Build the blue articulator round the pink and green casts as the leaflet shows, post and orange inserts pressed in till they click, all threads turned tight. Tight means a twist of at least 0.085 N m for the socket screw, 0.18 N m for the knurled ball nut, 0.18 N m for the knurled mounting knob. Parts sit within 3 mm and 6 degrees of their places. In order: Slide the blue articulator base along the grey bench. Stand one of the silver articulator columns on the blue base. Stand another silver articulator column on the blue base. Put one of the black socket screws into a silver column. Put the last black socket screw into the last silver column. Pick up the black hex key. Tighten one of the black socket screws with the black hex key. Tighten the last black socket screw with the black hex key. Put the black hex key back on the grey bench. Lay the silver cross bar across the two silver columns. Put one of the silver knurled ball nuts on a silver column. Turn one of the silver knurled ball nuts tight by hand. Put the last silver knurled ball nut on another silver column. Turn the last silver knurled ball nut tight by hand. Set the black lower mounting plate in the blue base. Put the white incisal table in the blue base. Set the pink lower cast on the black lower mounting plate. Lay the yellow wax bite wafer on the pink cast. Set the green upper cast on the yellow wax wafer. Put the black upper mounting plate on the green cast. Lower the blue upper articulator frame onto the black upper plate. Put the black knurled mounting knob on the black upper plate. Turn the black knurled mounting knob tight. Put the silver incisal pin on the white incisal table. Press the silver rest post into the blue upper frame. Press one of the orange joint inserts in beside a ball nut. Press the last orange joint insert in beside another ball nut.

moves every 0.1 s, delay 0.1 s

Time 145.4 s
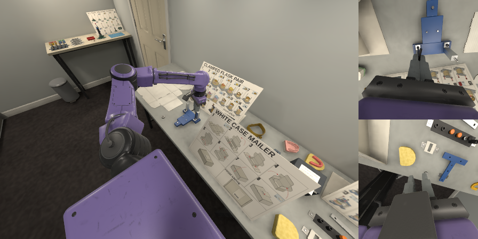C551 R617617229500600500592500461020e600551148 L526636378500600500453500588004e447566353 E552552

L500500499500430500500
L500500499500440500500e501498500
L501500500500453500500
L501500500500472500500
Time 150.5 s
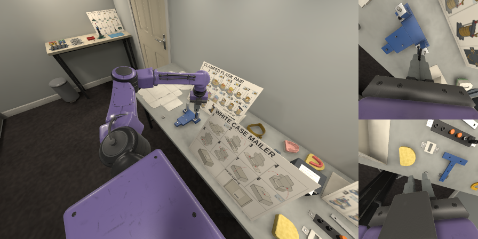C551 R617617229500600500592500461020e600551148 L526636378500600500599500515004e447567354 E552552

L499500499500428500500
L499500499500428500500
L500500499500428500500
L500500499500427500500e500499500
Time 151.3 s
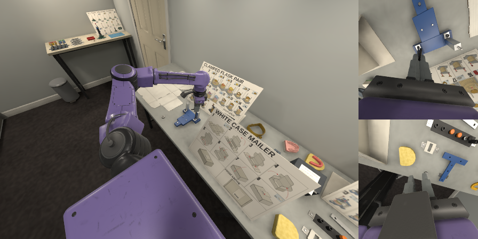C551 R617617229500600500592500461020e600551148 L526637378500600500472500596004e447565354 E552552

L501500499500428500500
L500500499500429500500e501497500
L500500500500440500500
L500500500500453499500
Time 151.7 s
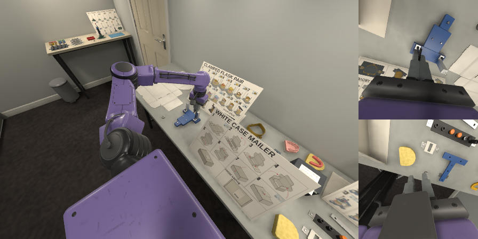C551 R617617229500600500592500461020e600551148 L526637377500600500410499544004e448564354 E552552

L500500500500472499500
hold
hold
hold
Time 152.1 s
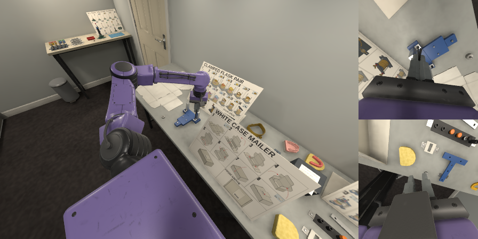C551 R617617229500600500592500461020e600551148 L526637377500600500401500513004e447563353 E552552

hold
L500502500
L500504500
L500505500
L500505500500502500500
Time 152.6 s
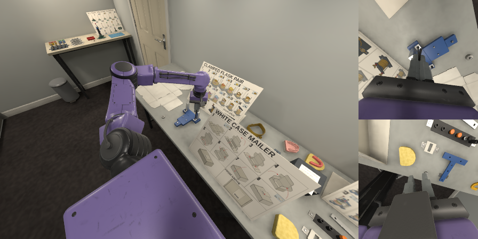C551 R617617229500600500592500461020e600551148 L526638377500600500401500513004e448564354 E552552

L500503500500512500500
L499502500500525500500
L499500500500544500500
L499500501500560501500
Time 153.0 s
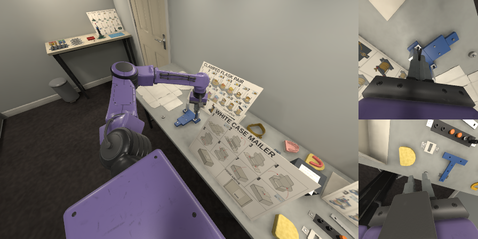C551 R617617229500600500592500461020e600551148 L526639377501600500404500529004e447564354 E552552

L499500501500570501500e501506501
L499500501500574501500
L499500501500575500500
L499500501500576500500
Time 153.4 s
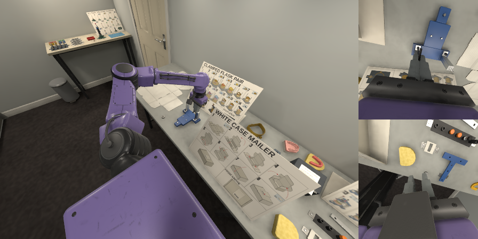C551 R617617229500600500592500461020e599551148 L526639378500600500454500589004e447566354 E552552

L500500501500576500500
L500500501501576500500e501506501
L500500500501576500500
L500500500501576500500
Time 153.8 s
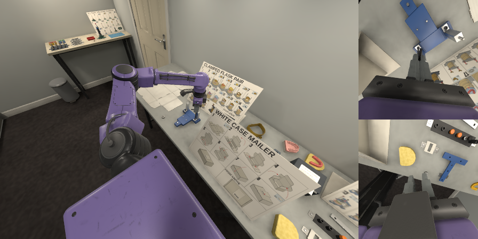C551 R617617229500600500592500461020e600551148 L526639378500600499540500592004e447567354 E552552

L500500500501575500500
L500500500500575500500
L501500500500575500500e501507501
L501500500500574500500
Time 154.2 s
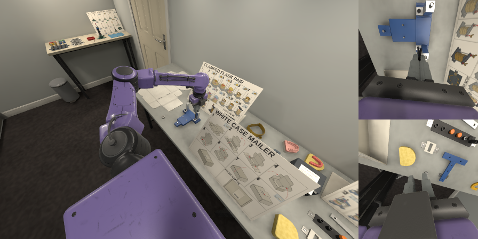C551 R617617229500600500592500461020e600551148 L526639378500600500596500528004e447568354 E552552

L501500500501563500500
L500500500500548500500
L500500500500529500500
hold
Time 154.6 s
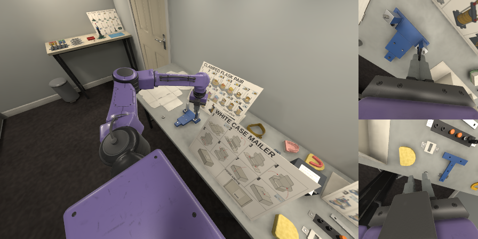C551 R617617229500600500592500461020e600551148 L526639378500600500593500464004e447569354 E552552

hold
hold
hold
L500500500500507500500
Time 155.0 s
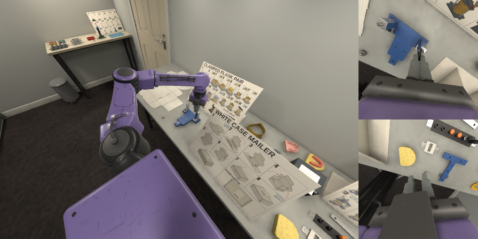C551 R617617229500600500592500461020e600551148 L526639378500600500588500453004e447569354 E552552

L500500500500515500500
L500500500500522500500
L500500500500524500500
L500500500500524500500
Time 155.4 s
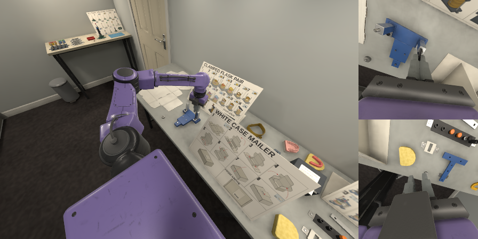C551 R617617229500600500592500461020e600551148 L526639378500600500577500436004e447569354 E552552

L500500500500524500500
L500500500500523500500
L500500499500523500500
L500500499500523500500
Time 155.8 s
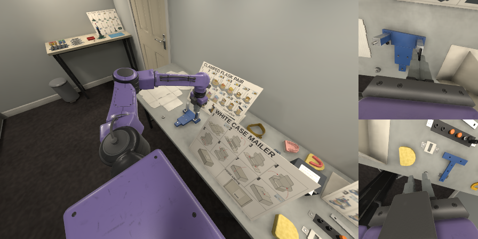C551 R617617229500600500592500461020e600551148 L526639378500600500556500417004e447570354 E552552

L500500499500523500500
L500500500500519500500
L500500500500514500500
L500500500500510500500
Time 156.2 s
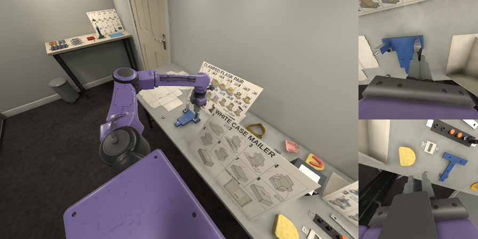C551 R617617229500600500592500461020e600551148 L526639378500600500535500406004e447570354 E552552

L500500500500508500500
L500500500500508500500
L500500500500507500500
L500500500500505500500
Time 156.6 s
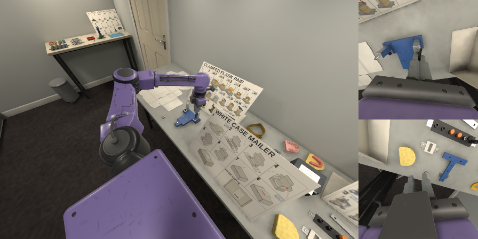C551 R617617229500600500592500461020e600551148 L526639378500600500526500403004e447570354 E552552

hold
hold
hold
L500496500500498500500
L500492500500495500500
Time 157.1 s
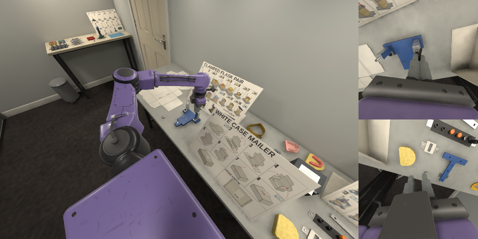C551 R617617229500600500592500461020e600551148 L526639378500600500524500403004e447570354 E552552

L500491500500486500500
L500494500500474500500e498501500
L499499500500457500500
L499501501500442500500
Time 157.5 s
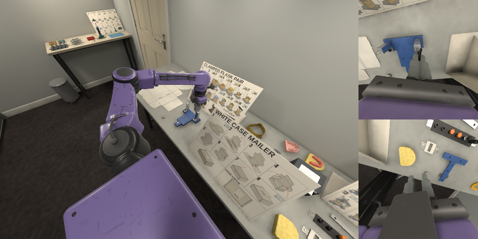C551 R617617229500600500592500461020e600551148 L526637378500600500548500413004e447570354 E552552

L499501501500432500500
L499500500500428500500
L499500500500427500500
L499500500500426500500e500499500
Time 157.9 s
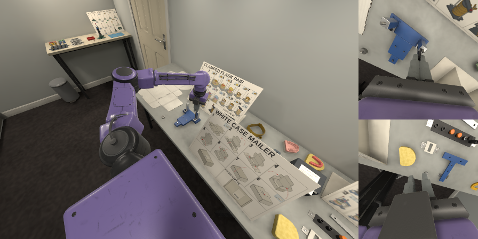C551 R617617229500600500592500461020e600551148 L526637378500600500594500465004e447569354 E552552

L500500500500426500500
L499501500500428500500
L499500500500439500500
L500500500500454500500
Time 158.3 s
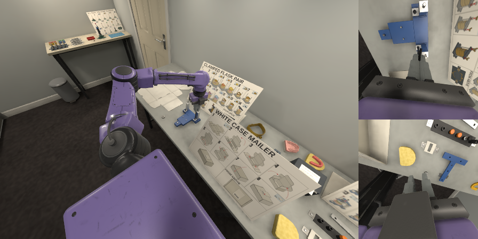C551 R617617229500600500592500461020e600551148 L526637378500600500588500547004e447568354 E552552

L500500499500473501500
L500500499500487501500
hold
hold
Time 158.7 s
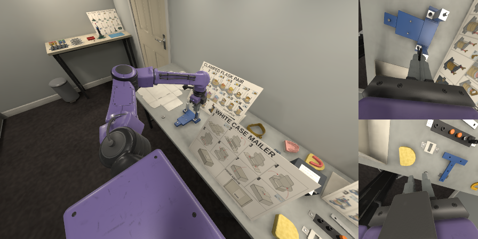C551 R617617229500600500592500461020e600551148 L526637378500600500568500573004e447566354 E552552

hold
L500502500
L500504500
L500505500
L500504501
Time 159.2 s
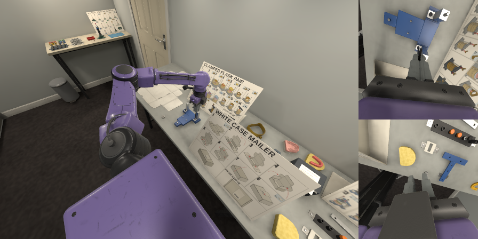C551 R617617229500600500592500461020e600551148 L526638378500600500568500573004e447567354 E552552

L500503500
hold
hold
hold
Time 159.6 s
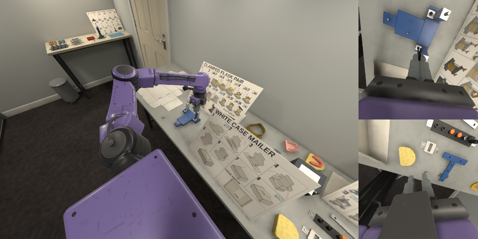C551 R617617229500600500592500461020e600551148 L526639378500600500569500573004e447567354 E552552

hold
L499500501500508500500
L499500501500517500500
L500500501500524500500
L500500501501526500500
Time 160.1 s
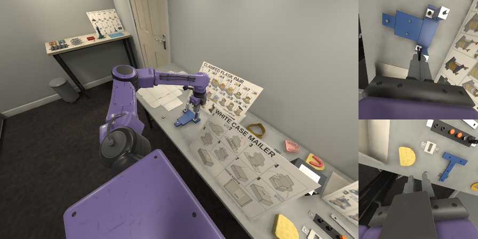C551 R617617229500600500592500461020e600551148 L526639378500600499576500565004e447567354 E552552

L500500500501526500500e499503500
L500500500501526500500
L500500501500526500500
L500500501500526500500
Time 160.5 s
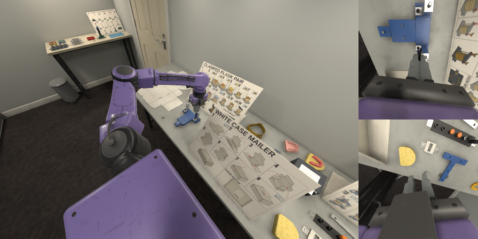C551 R617616229500600500592500461020e600551148 L526639378500600500592500539004e447568354 E552552

L500500501500526500500
L500500500500499500500
hold
hold
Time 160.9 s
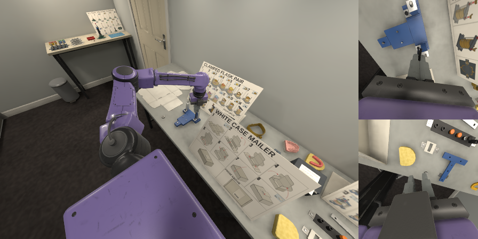C551 R617616229500600500592500461020e600551148 L526639378500600499597500522004e447567354 E552552

hold
hold
L500500500501506500500
L500500500501511500500
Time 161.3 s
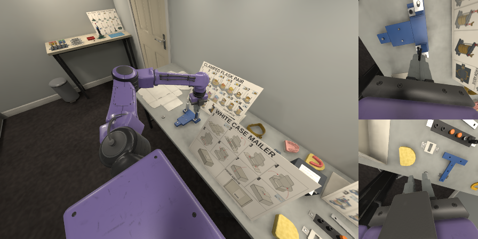C551 R617616229500600500592500461020e600551148 L526639378500600499596500529004e447567354 E552552

L500500500501511500500
hold
hold
hold
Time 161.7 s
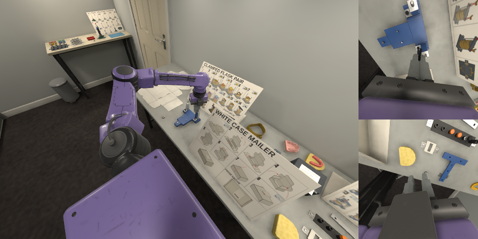C551 R617616229500600500592500461020e600551148 L526639378500600500598500519004e447567354 E552552

L500500501500508500500
L500500501500515500500
L500500501500515500500
hold
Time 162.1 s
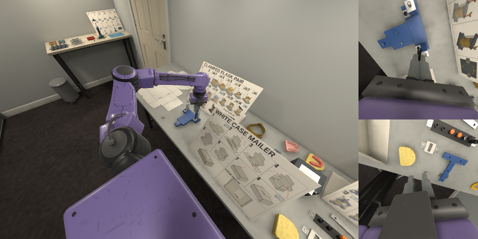C551 R617616229500600500592500461020e600551148 L526639378500600500600500509004e447567354 E552552

hold
hold
hold
L500500500501497501500
L500499500501494501500
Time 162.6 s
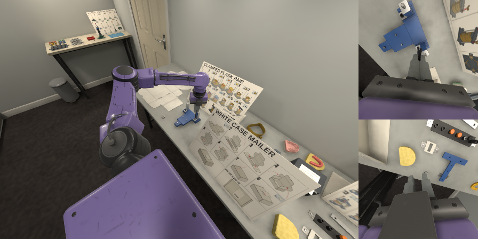C551 R617616229500600500592500461020e600551148 L526639378500600499600500505004e447567354 E552552

L500498501
L500495501500496500500
L500487501
L500477500501497500500
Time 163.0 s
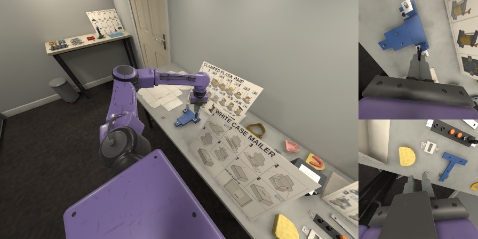C551 R617616229500600500592500461020e599551148 L526638378500600499599500510004e447567354 E552552

L500464499501490500500
L500453499500481500500e495493498
L500442500500470500500e498487498
L499437500499462500500e500485498
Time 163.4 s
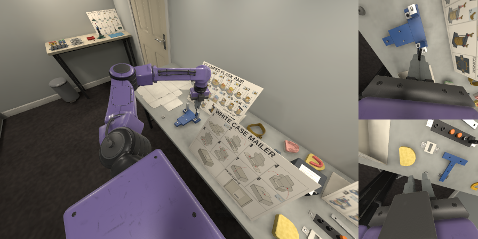C551 R617616229500600500592500461020e600551148 L526626378500600501597500523004e446564353 E552552

L499436501499457500500
L499439501499455500500
L499442501500455501500
L499446502500455501500
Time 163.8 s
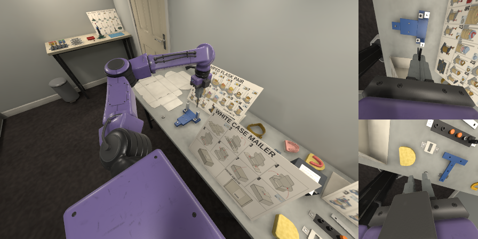C551 R617616229500600500592500461020e600551148 L526604379501600500575499566004e446557352 E552552

L499448502500455501500
L498450503500454500500e508477496
L497452503500454500500
L496454505500455500500
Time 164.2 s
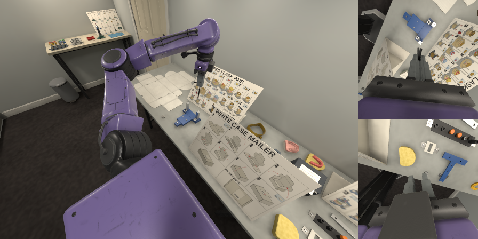C551 R617616229500600500592500461020e600551148 L525587379500600500531500595004e448550351 E552552

L494455506500455500500
L493456509500455500500
L491458512500455500500
L487463516500455500500e506476489
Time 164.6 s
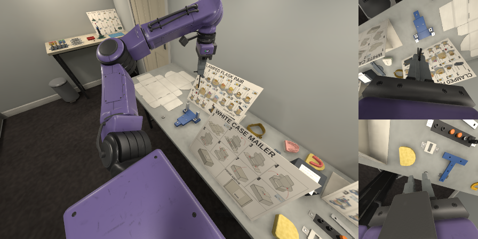C551 R617617229500600500592500461020e600551148 L523572382500600500479500598004e451540347 E552552

L483473522500455500500e503483491
L478486527500455500500e500490494
L478504528500455500500e495498498
L480520525500455500500e491505501
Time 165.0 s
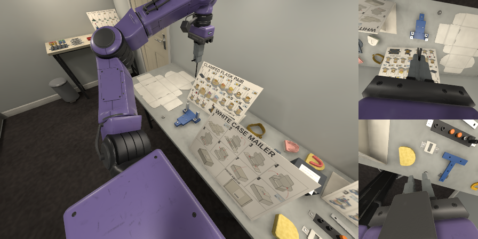C551 R617616229500600500592500461020e599551148 L518563389500600500432500574004e451535345 E552552

L485533520500455500500e488510503
L488540515500455500500e487513503
L492543510500455500500e488513503
L494545507501455500500e488513503
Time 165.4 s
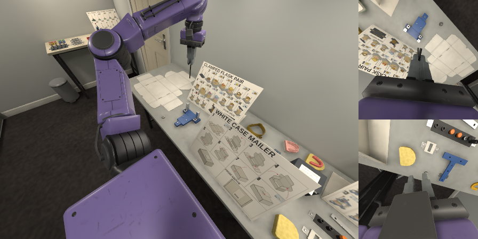C551 R617616229500600500592500461020e600551147 L512574396500600500404500529004e447539346 E552552

L496547505501455500500e489513503
L497549504500455500500e490513503
L497552503500455499500
L498554502500455499500
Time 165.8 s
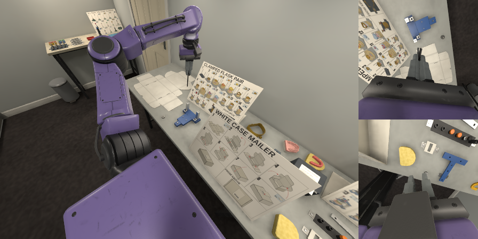C551 R617616229500600500592500461020e600551148 L511588397499600500401500483004e445542347 E552552

L499558501500455500500
L499561501500456500500e499512504
L499563500500459500500e501513505
L499561501501465499500e502514506
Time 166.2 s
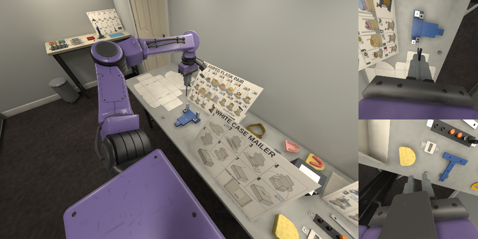C551 R617617229500600500592500461020e600551148 L511610398499600500428499431004e444547348 E552552

L500552500501475499500e504510505
L500540500501484499500e504510505
L500523500
L500510499500497500500
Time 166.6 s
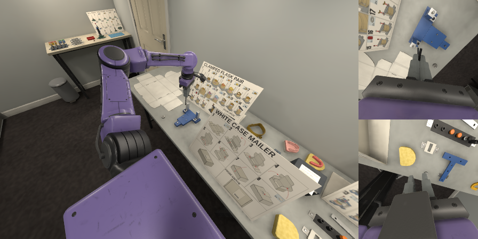C551 R617616229500600500592500461020e600551147 L510626398500600500450500414004e445549350 E552552

hold
hold
hold
L500508500
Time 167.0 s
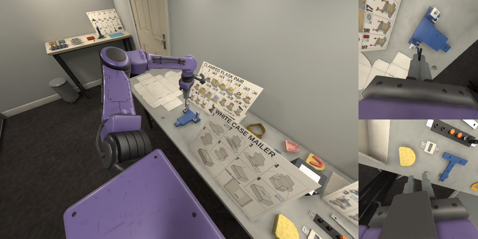C551 R617616229500600500592500461020e600551148 L510629398500600500452500412004e445550350 E552552

L501516500
L501521500
L501518500
L500512500
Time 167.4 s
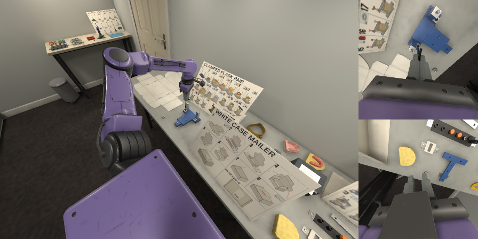C551 R617616229500600500592500461020e600551148 L511634398500600500452500412004e447551351 E552552

hold
hold
hold
hold
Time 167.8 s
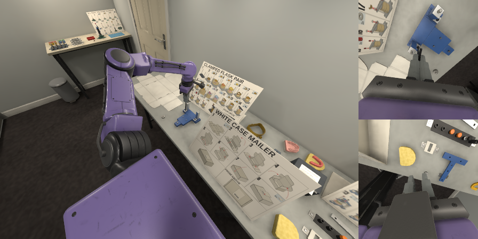C551 R617616229500600500592500461020e600551148 L511636398500600500452500412004e447552351 E552552

L501502500
L501504500
L501505500
L500504500500502500500
L500502500500511500500
